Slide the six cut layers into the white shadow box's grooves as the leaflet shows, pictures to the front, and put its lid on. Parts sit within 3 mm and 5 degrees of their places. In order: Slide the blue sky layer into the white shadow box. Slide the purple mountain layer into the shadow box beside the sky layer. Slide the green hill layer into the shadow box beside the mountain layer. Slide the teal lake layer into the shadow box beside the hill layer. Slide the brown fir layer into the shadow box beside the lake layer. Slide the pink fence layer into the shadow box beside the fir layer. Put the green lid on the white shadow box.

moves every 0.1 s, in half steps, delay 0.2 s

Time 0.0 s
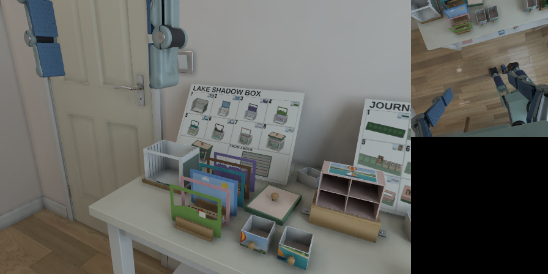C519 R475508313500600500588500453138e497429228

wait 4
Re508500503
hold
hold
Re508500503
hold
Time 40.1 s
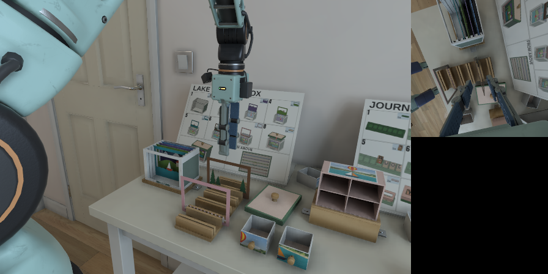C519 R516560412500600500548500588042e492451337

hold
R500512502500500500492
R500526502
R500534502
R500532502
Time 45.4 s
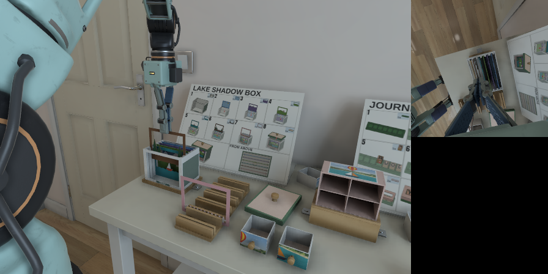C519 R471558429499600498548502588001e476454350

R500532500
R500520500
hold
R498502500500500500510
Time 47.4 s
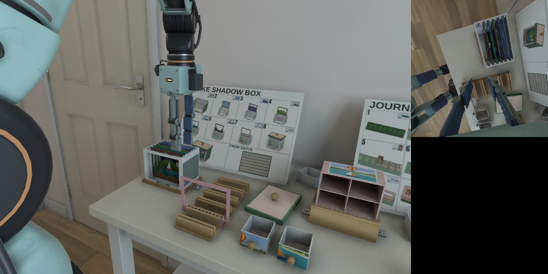C519 R489555401499600500548500588042e479438324

R541518429
R526522455
R513522479
R505514495
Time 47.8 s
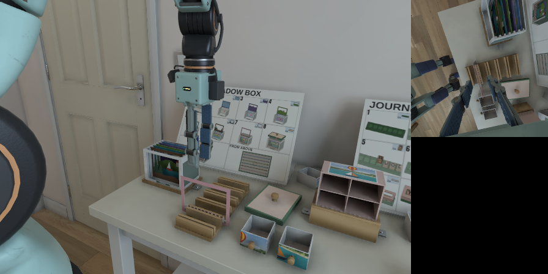C519 R499558384500600500548500588042e479435316

hold
R500500500500500500500
hold
hold
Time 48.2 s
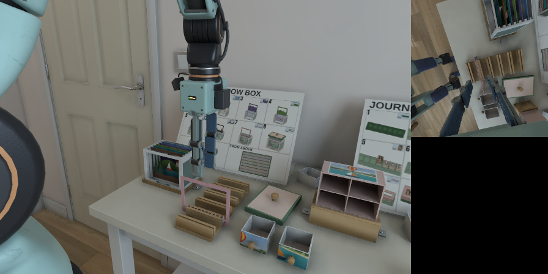C519 R500560383500600500548500588042e479435317

R500514502500500500492
R501526504
R501534506
R500532504
R500528502
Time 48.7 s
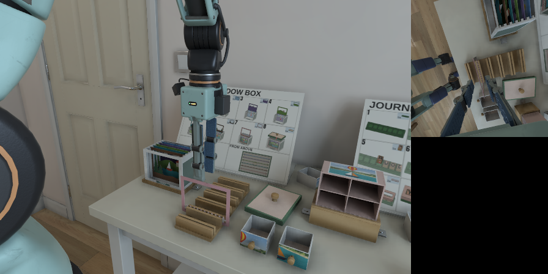C519 R500565383500600500548500588034e481437320

R500520500
R500512500
hold
hold
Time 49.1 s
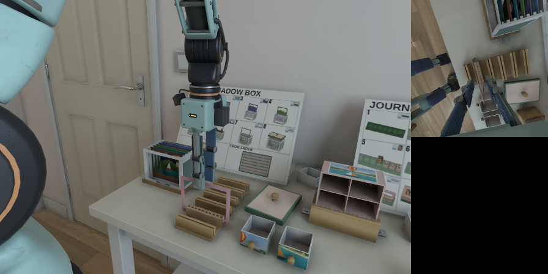C519 R500570384500600500548500588034e483439323

R500498500500500500466
hold
R500500500
hold
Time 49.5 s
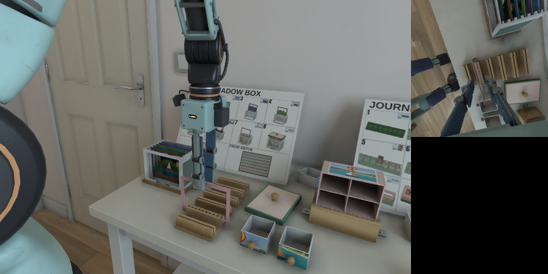C519 R500570384500600500548500588025e483439322

hold
hold
hold
hold
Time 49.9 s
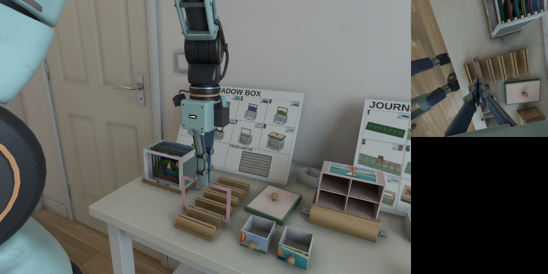C519 R500570384500600500548500588001e483439322

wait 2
R500486500
R500470500
R500446500
R498426502
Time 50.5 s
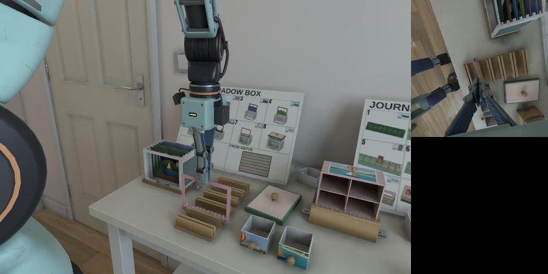C519 R500567384500600500548500588001e482437321

R493410509
R488408519
R475416535
R463430554
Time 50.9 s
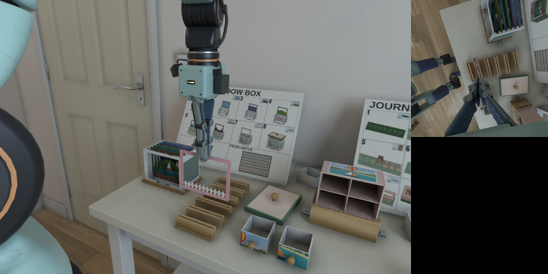C519 R499548386500600500548500588001e475433313

R453452569
R446472578
R443488584
R441498585
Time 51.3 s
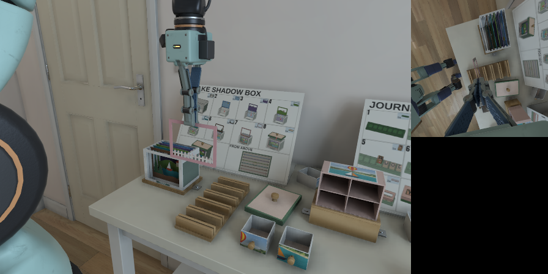C519 R489537399500600499548500588001e475435319

R443502584
R443504582500500502500
R448508574
R458512561
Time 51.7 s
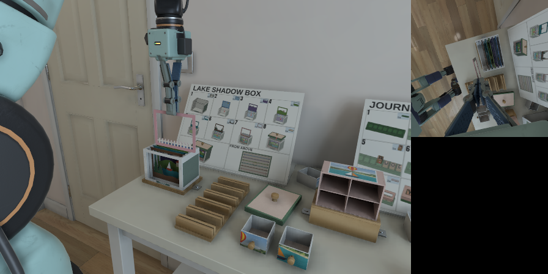C519 R476536417499600498548502588001e475442334

R475516537
R490520513
R500514502
hold
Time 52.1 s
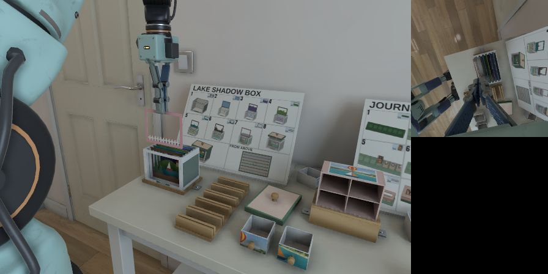C519 R470540426499600498548502588001e474447342

hold
hold
hold
R498508498
R498518498502500498500
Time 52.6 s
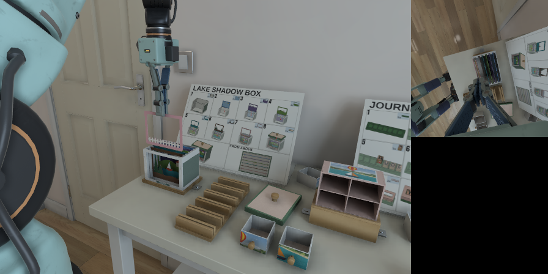C519 R470540426499600499548501588001e475447342

R500522500
R500520500
R500522500
R500524500
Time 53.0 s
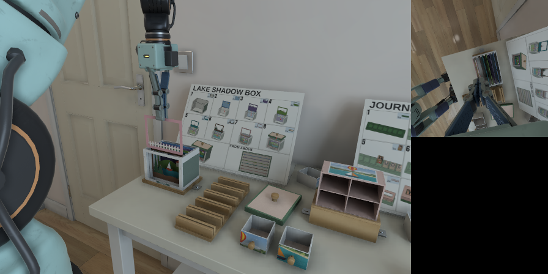C519 R470545426500600500548500588001e474448342

R500536500
R500548500
R500558500
R500560500
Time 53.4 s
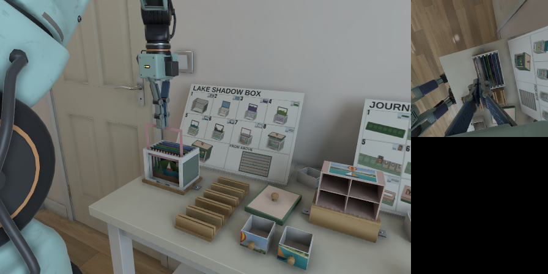C519 R470553426500600500548501588001e475450344

R500554500
R500544500
R500532500
R500520500
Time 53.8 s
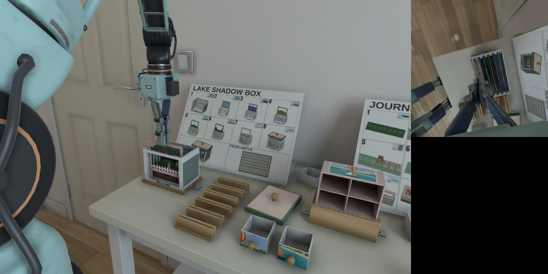C519 R470564426500600500548500588001e476453348

R500508500
R500502500500500500510
R500500500500500500506
hold
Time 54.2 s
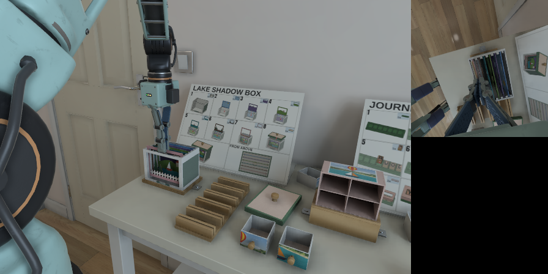C519 R470567426500600500548500588007e476454349

hold
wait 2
R502486500500502500530
R506470499500504500500
R521460493500514500500
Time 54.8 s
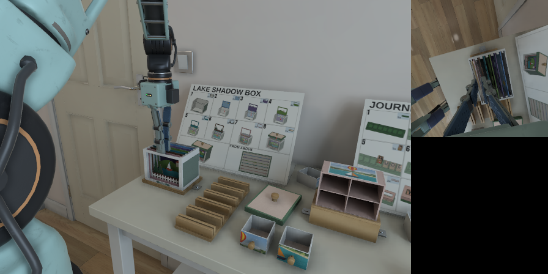C519 R470566426500600500548500588012e476454349

R538460487500524500500
R550470484500532500500
R555482483500534500500
R557492481500536500500
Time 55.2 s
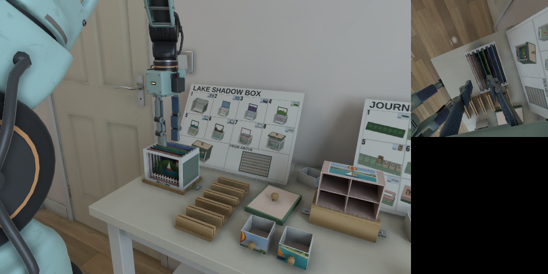C519 R477558423500600500562500578042e477450344

R557494481500536500500
R557498481498536500500
R555500481498534500500
R557500481500536500500
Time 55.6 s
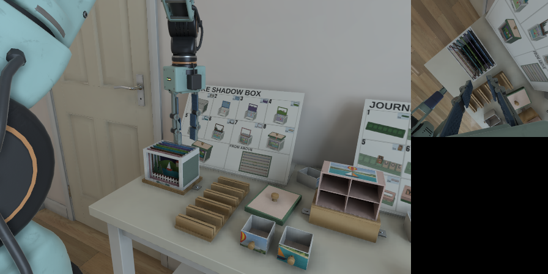C519 R490557419500600500581500559042e480448341

R555498481500536500500
R557500481500536498500
R557500483500534498500
R555500483500534500500
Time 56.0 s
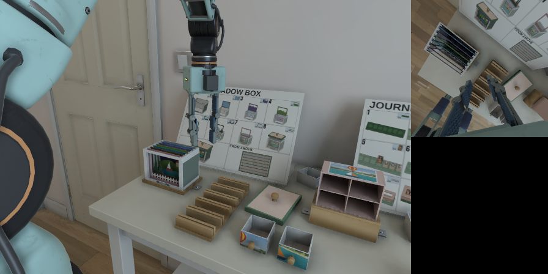C519 R502557415500600500594500534042e483448339

R557500481500536500500
R555500483500536500500
R557500483500536500500
R557500481500534498500
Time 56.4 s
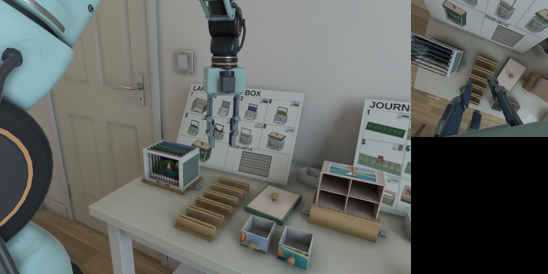C519 R514556412500600500600500508042e486448338

R555502481500534498500
R555504481500536500500
R557508481500536500500
R557512483500536500500
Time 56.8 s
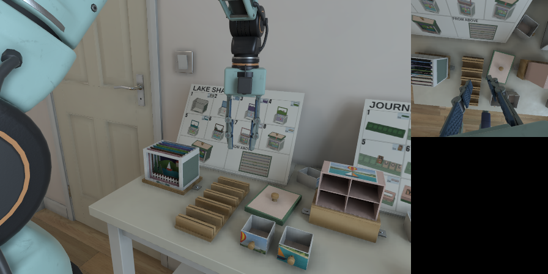C519 R527557408500600500598500481042e489449337

R557518483500536498500
R557532483500534498500
R553544482500532500500
R546558484500528500500
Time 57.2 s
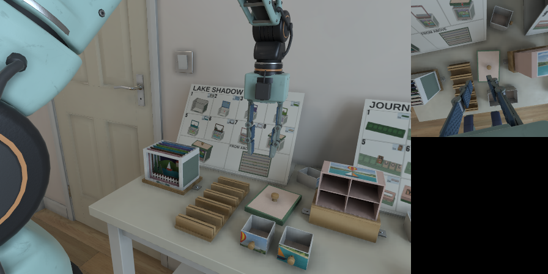C519 R539561404500600500590500455042e494453339

R535562490500522498500
R519552494500514498500
R506532499
R500514498
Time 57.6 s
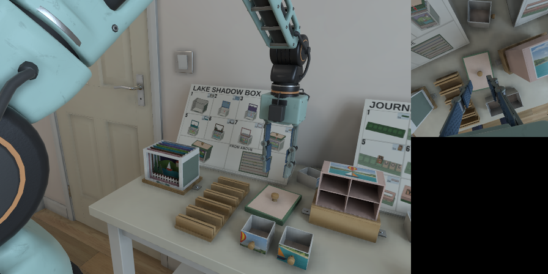C519 R547574401500600500581500441042e499459342

hold
hold
R500500500
hold
hold
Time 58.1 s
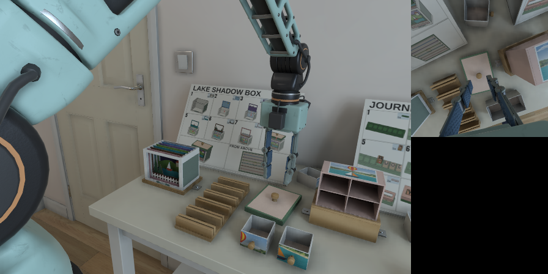C519 R547576401500600500581500441042e499460343

hold
R500512500
R502526502
R502540502
R502546502
R502542502500498500500
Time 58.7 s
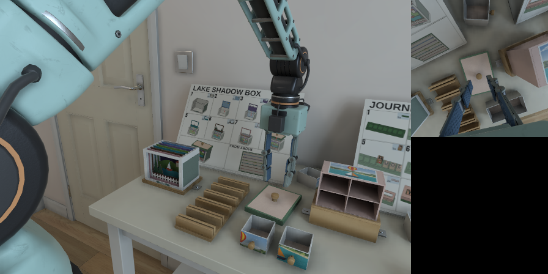C519 R547579401500600500581500441042e501463344

R502536502
R500528500
R500522500
R500512500
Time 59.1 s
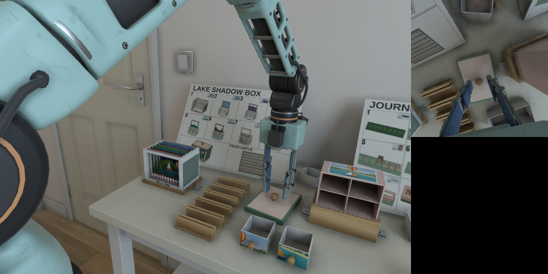C519 R548588402500600500581500441042e502467347

hold
hold
R500500500500500500467
R500500500
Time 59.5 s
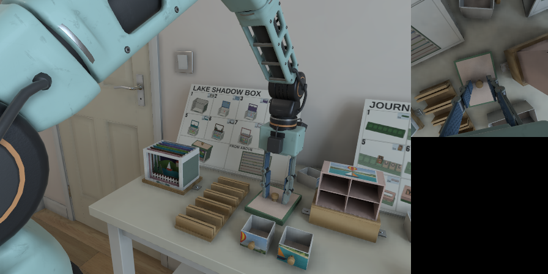C519 R548590402500600500581500441042e503468347

hold
hold
hold
hold
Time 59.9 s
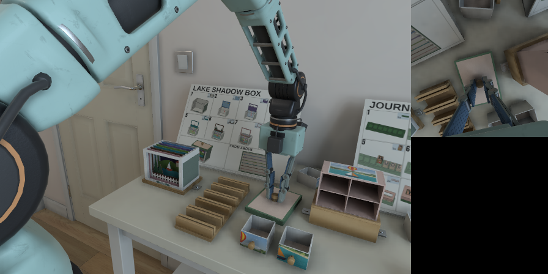C519 R548590402500600500581500441019e503468347

hold
hold
R500484500
R500466500
R500438500
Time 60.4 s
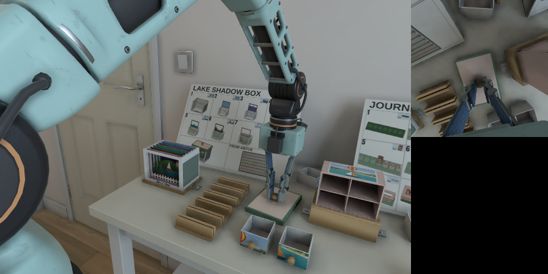C519 R548590402500600500581500441018e503467347

R498418500
R494402503500496500500
R485398506500490500500
R470408512500480502500
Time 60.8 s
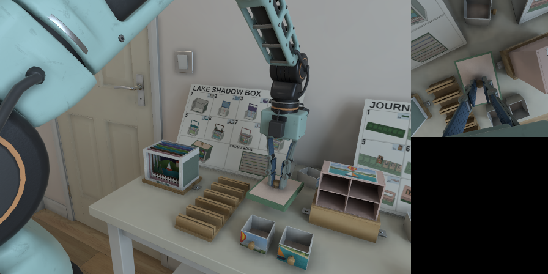C519 R547575402500600500581500442018e499459342

R457428521500472502500
R449456524498466500500
R446480526498464500500
R447496524500464500500
